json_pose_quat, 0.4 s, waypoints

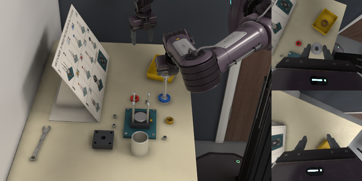R 448 -284 934, 0 0 -100, -91 -43 0, 70. L 349 17 998, 14 -51 -85, -96 -26 0, 43. Base. Camera 424 1305 1995, 2 -76 -65, -100 -4 2
{"right": {"position": [0.448, -0.284, 0.934], "rotation": [0.001, -0.844, 0.536, 0.000], "gripper": 0.070}, "left": {"position": [0.349, 0.017, 0.998], "rotation": [0.168, 0.763, -0.583, 0.221], "gripper": 0.043}, "base": [0.000, 0.000, 0.000]}

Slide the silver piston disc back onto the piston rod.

{"left": {"position": [0.349, 0.017, 0.941], "gripper": 0.033}}
